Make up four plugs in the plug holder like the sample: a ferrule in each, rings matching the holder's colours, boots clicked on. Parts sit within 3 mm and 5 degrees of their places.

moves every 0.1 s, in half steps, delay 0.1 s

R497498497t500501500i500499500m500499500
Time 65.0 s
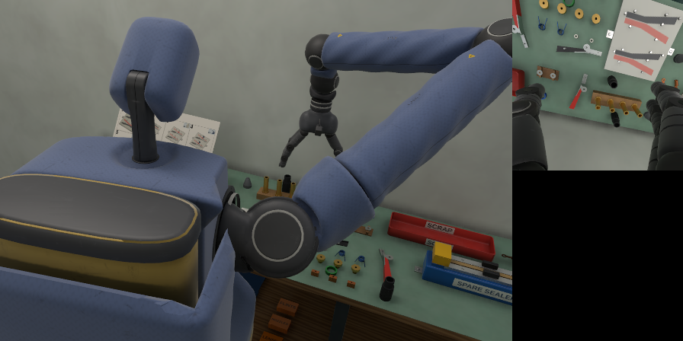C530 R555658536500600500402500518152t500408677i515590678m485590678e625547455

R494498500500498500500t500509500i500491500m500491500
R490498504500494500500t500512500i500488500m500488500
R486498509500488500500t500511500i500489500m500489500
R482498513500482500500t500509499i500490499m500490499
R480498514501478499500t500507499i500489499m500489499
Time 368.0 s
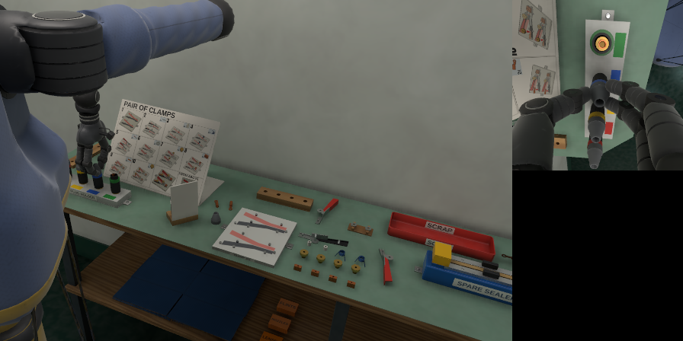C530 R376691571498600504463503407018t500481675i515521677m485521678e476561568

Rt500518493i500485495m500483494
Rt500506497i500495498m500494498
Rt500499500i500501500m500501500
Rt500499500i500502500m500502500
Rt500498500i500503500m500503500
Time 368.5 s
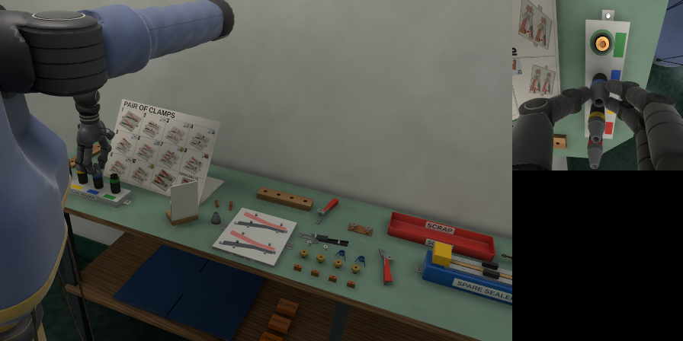C530 R376691571498600504463503407021t500478676i515522678m485522678e476561568

Ri500503500m500503500
hold
Rt500499499i500501500
Ri500499500
Ri500499500
Rt500499500
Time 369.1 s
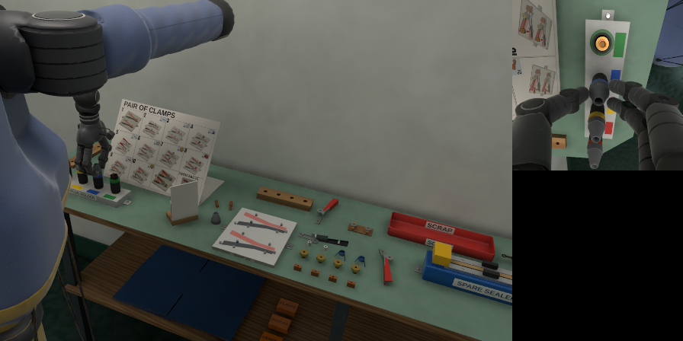C530 R376691571498600504463503407027t500476675i515525678m485526679e476561568

Rt500498501i500501500
Rt500498501
R500494497t500494501i500505500m500504499
R500476497
R497456497m500504500e510470499
R499446496t500498500
R507444493
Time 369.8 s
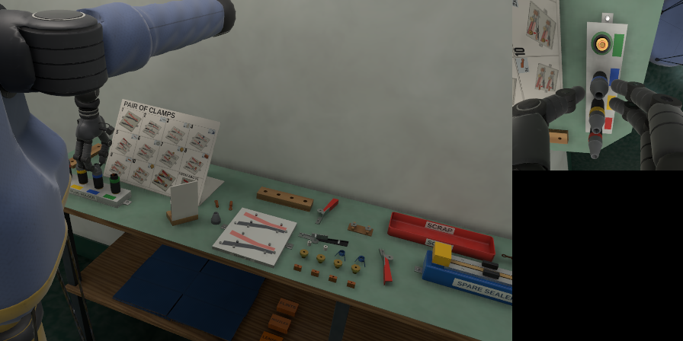C530 R376685571498600504463503407037t500470676i515529678m485530678e476558568

R528456483
R551466474500502500500
R579476460497504500500e586484456
R600480450497504500500
R610482445499504499500
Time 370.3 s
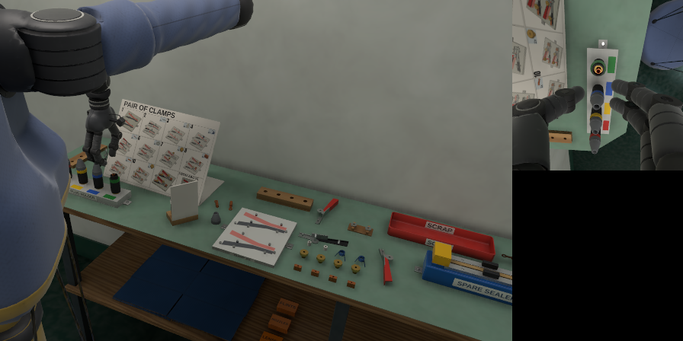C530 R390676564498600504462503408038t500469676i515529678m485530678e489551561

R616482443499506499500
R613482443499506499500e612494409
R614484444497506497500
R610482445497506497500
R608482447497508497500
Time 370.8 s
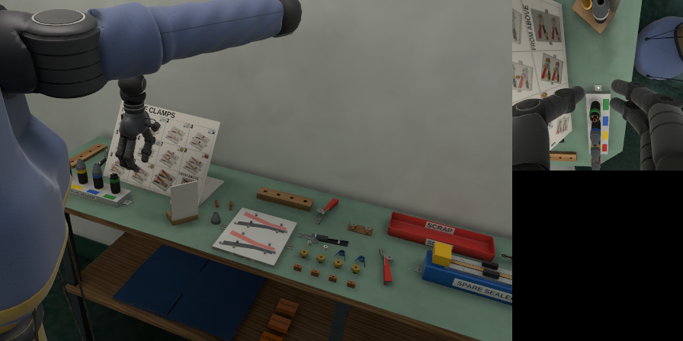C530 R421672550498600503457502410038t500469676i515529678m485530678e520550538

R607484448497508497500
R601484451497506497500e590508372
R599484457499506499500e578510366
R603484461499506499500e577518354
R604486468499506499500
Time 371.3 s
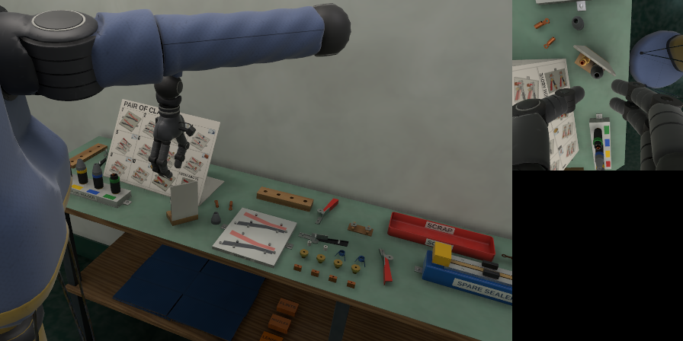C530 R450668537499600502451501413038t500469676i515529678m485530678e545552505

R603486478497504497500
R590490491497504497500
R574496505
R557514514
R543540514
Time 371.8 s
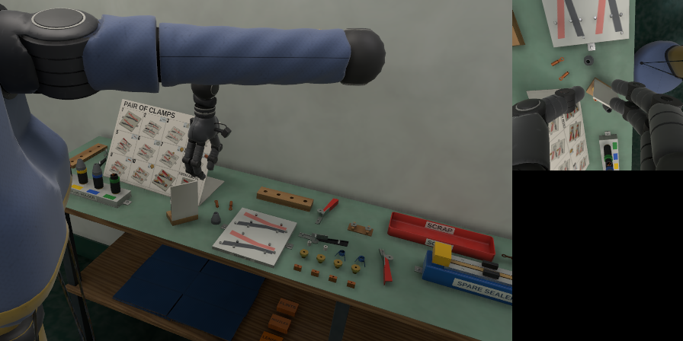C530 R475666535499600500449500414038t500469676i515529678m485530678e557558473

R531566511501502499500
R524592507501502499500
R516602504
R508594500
R501574499
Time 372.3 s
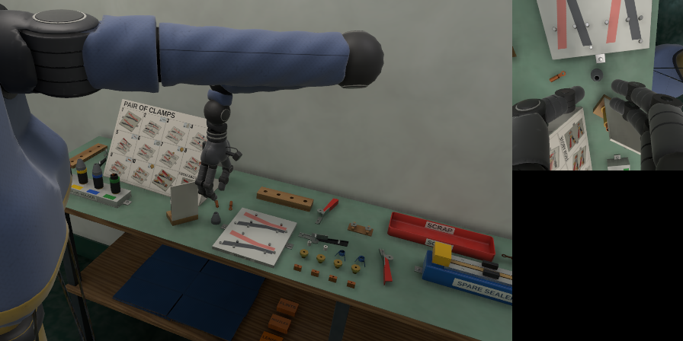C530 R482688538500600499448499415038t500469676i515529678m485530678e557560473

R499554499
R497530497
R499512496
hold
hold
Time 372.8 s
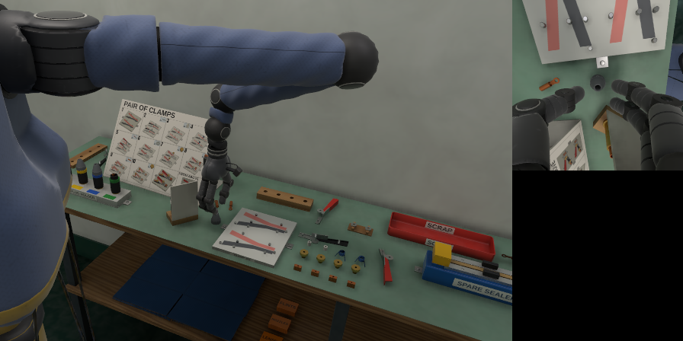C530 R482699537500600500448500415038t500469676i515529678m485530678e556562477

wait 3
R497496500
hold
hold
R497516500
R497534500
R499546499
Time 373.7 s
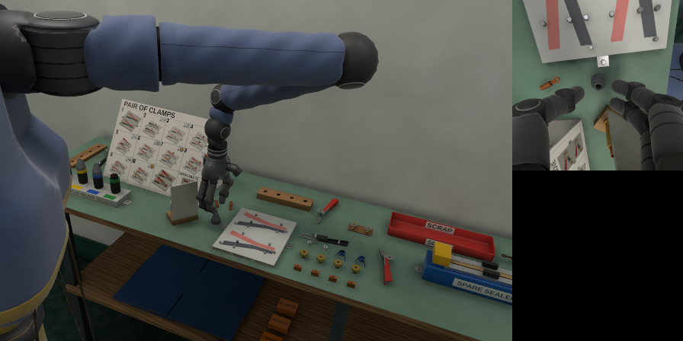C530 R482701538500600500448500415038t500469676i515529678m485530678e556562478

R500546497
R500540497
R499526499
R500512497
hold
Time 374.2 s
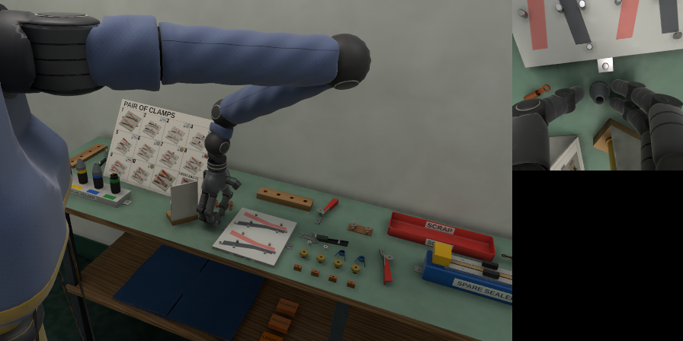C530 R482712538500600500448500415038t500469676i515529678m485530678e554564484

hold
Rt500504501i500496501m500495500
Rt500504500i500496500
Rt500504500i500495500m500495500
Rt500505500i500495500m500495500
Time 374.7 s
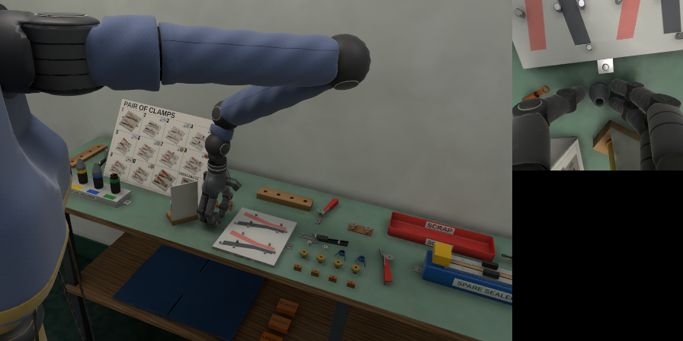C530 R482713538500600500448500415033t500472677i515527678m485527678e554564484

Rt500505500i500495500m500495500
Rt500505500i500495500m500495500
Rt500502500i500495500m500494500
Ri500499499m500498499
Rt500506498i500497498m500496498
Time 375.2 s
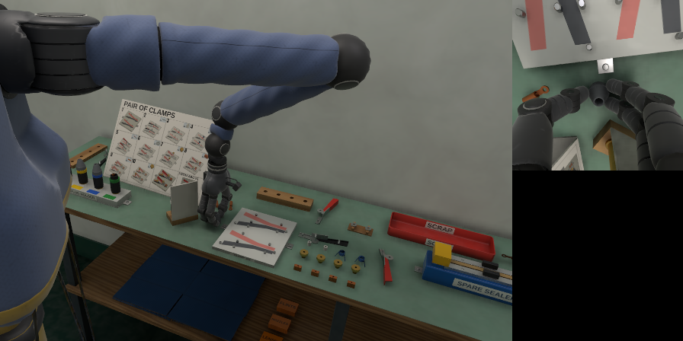C530 R482713538500600500448500415023t500476677i515521679m485522679e554564484

Rt500510496i500495497m500494497
R497492497t500511496i500493498m500493498
R497480497m500493498
R499470499
R499468499
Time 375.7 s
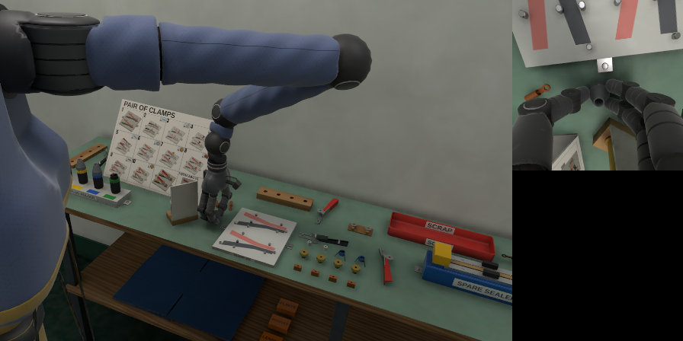C530 R482710538500600500448500415021t500477676i515521678m485522678e554564483

R499474499
hold
hold
hold
hold
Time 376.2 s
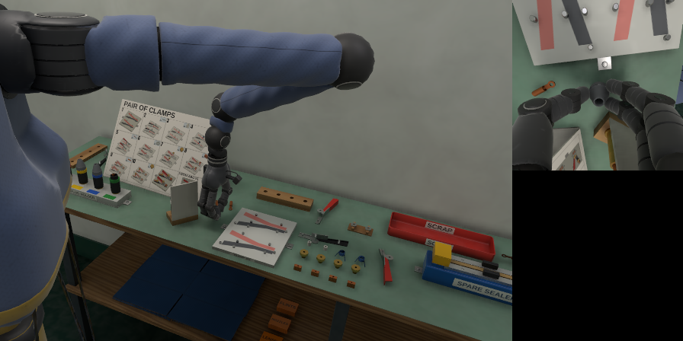C530 R482707538500600500448500415021t500477676i515521678m485522678e555563481

hold
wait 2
R497476497
R497450497
R494418497
R489396497
